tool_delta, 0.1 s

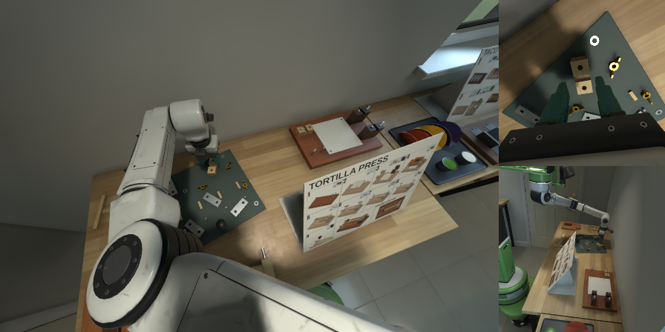R -147 539 301, 0 100 0, 100 0 -1, 42. Base. Head -17 63. Camera 618, 0 89 45, 100 0 0

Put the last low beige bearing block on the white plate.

R500501504500500501500 B500500500 E500500
